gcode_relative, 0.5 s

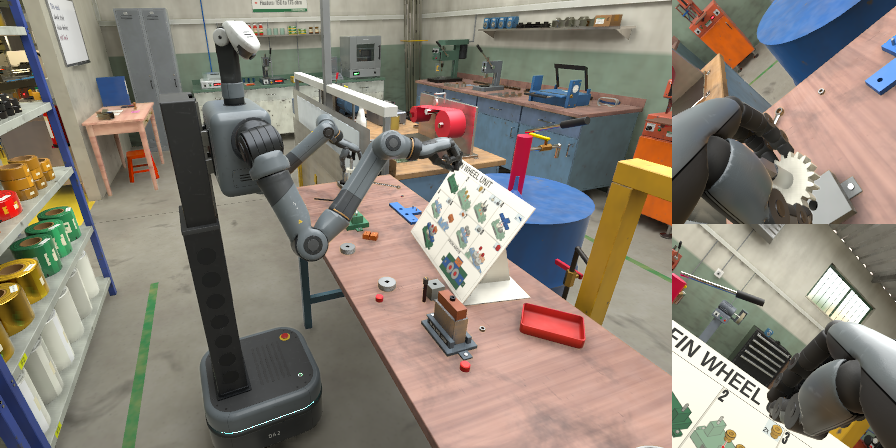R 609 -337 1117, 63 -14 -77, 75 -16 64, 0, tips 17 42 123, 24 53 125, 6 50 124, -13 41 61. L 538 241 952, 1 0 -100, -100 7 -1, 47, tips 17 -13 123, 26 -77 125, 6 -77 125, -14 -43 56. Base. Camera -116 -1242 1485, 32 84 -44, 93 -37 -3

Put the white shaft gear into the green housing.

T2 G91 G1 X-52.5 Y-93.3 Z33.8 A0.0 B0.0 C0.0 S32.2
T2 M100 (thumb) 0.1 -5.4 -2.1
T2 M100 (index) 0.0 2.3 -0.1
T2 M100 (middle) 0.0 1.2 -0.1
